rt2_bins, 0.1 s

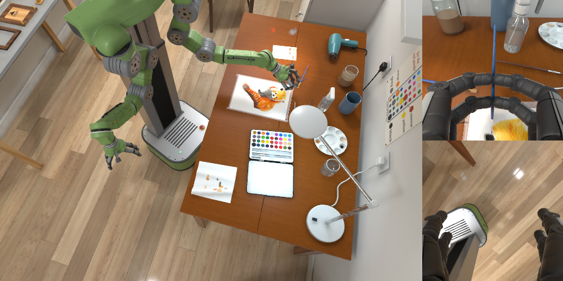R 190 -457 139, 10 -4 -99, -42 -91 -1, 126, tips 18 -74 147, 18 74 147, -18 74 147, -18 -74 147. L 602 452 80, 76 31 -58, 37 -93 0, 0, tips 18 8 130, 18 -7 130, -18 -7 131, -18 9 131. Base. Camera 836 -536 1352, -28 31 -91, 78 63 -3

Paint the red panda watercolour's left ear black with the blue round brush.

0 128 128 128 128 128 128 0 128 128 128 128 128 128 128 128 128 128 128 128 128 128 128 128 128 128 255 128 128 128 128 128 128 128 128 128 128 128 128 128 128 128
